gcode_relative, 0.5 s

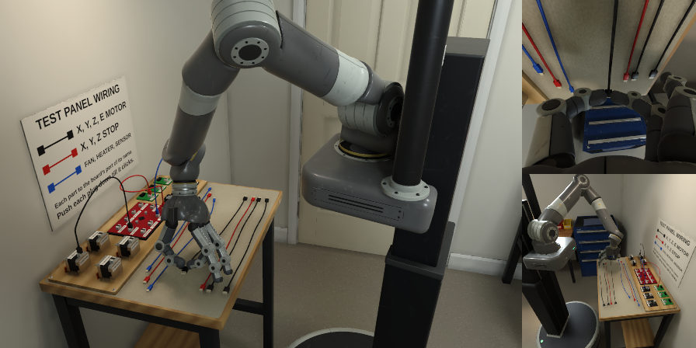R 381 304 51, -19 35 -92, -97 -22 12, 5, tips 0 -16 158, 30 94 176, 0 12 160, -30 95 176. Base. Camera -155 898 694, 43 -78 -45, -88 -48 -1

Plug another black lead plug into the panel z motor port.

G91 G1 X30.1 Y28.6 Z35.4 A-18.7 B-5.1 C2.3 S0.0
M100 (thumb) 0.0 6.0 -4.0
M100 (middle) 0.0 -9.1 -5.9
